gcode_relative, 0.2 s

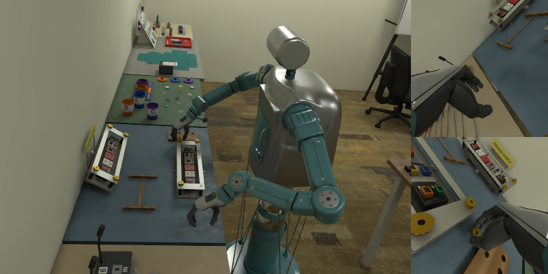R 451 -370 33, 0 0 -100, 96 29 0, 18, tips 15 30 124, 24 63 125, 6 63 125. L 381 359 122, 0 0 -100, -100 0 0, 46, tips 15 -16 124, 21 -77 126, 4 -78 125. Base. Camera 526 1341 1023, -11 -87 -49, -99 7 9

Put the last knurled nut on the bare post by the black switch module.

T1 G91 G1 X-3.0 Y14.8 Z40.8 A-0.1 B0.0 C10.6 S3.0
T2 G91 G1 X0.0 Y0.0 Z0.0 A0.0 B0.0 C0.0 S46.7
